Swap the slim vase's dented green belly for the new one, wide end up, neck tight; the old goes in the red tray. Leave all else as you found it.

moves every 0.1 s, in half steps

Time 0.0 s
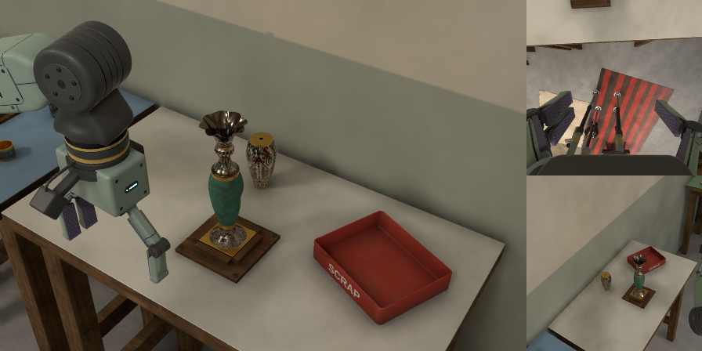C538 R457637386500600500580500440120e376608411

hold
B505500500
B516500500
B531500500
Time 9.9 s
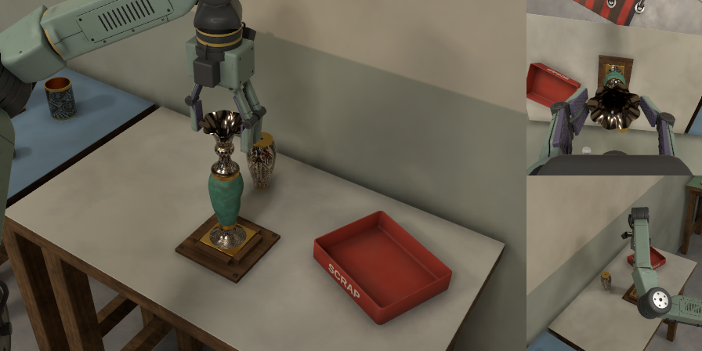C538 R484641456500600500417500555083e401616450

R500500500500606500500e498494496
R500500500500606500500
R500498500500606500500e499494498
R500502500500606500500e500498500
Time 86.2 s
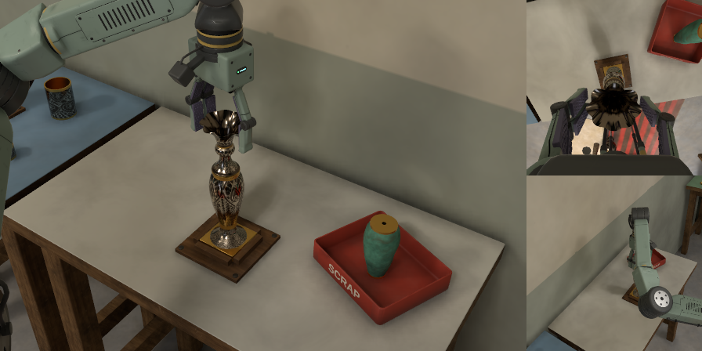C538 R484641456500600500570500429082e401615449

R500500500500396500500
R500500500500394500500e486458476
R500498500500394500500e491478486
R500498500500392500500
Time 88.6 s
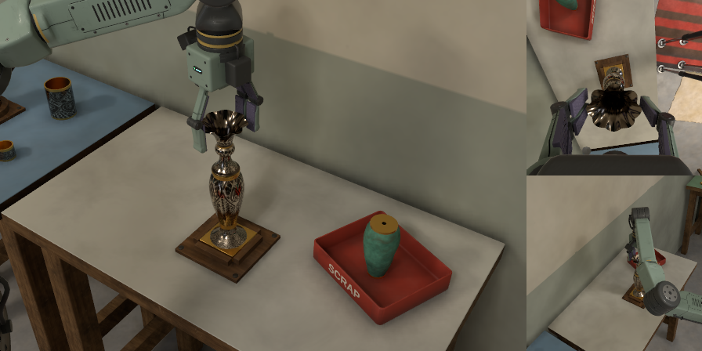C538 R484641456500600500435500424082e398607445

R500500500498436501500
hold
R500500500500496500500
hold
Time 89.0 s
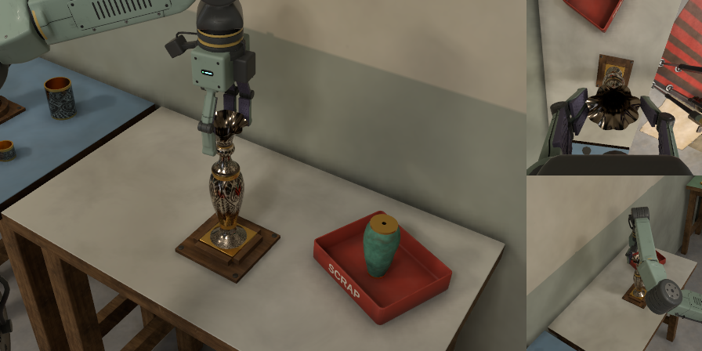C538 R484641456500600500460500408082e398605443

hold
R500500500500502500460
R500500500500502500460
R500500500500500500460
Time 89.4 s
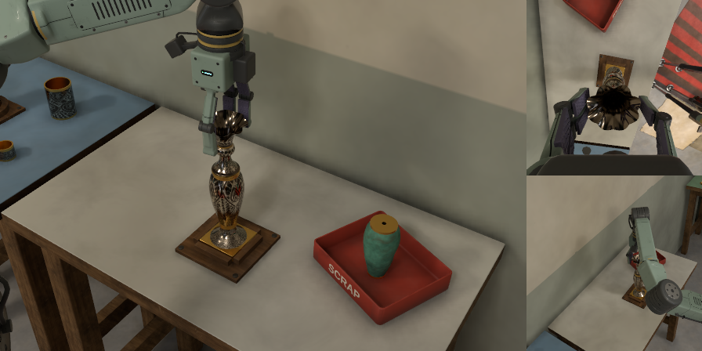C538 R484641456500600500459500409074e398605443

R500500500500500500460
R500500500500500500460
R500500500500500500490
R500500500500500500490
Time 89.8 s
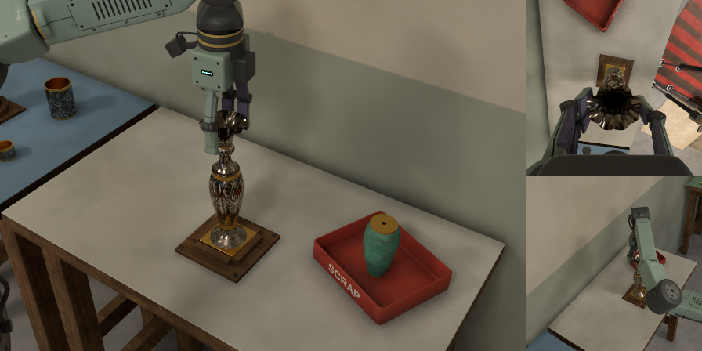C538 R484641456500600500459500409068e398605443

R500500500500500500490
R500500500500506500500
R500500500500544500500
R499500498500584500500e507538523
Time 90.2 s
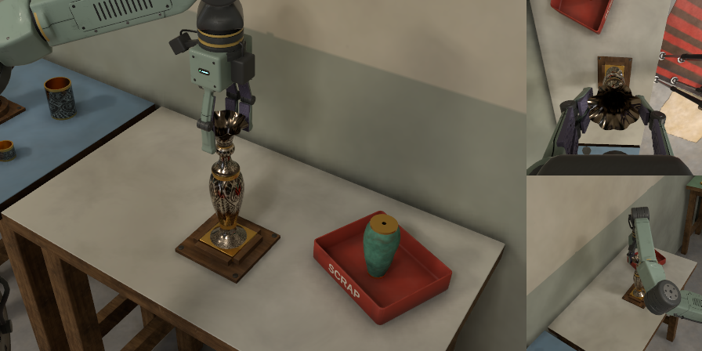C538 R484641456500600500440500420067e399606444

R499500498500602500500
R500500500499604498500
R500500500499606498500
R500500500500606500500e508522512
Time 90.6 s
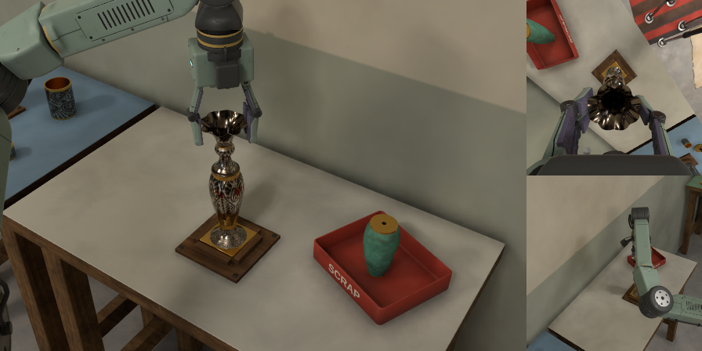C538 R484641456500600500401500485067e401615449

R500500500500608500500e503512505
R499500498500604500500e498502501
R500500500500608500500e500500500
R500500500500606500500e499496498
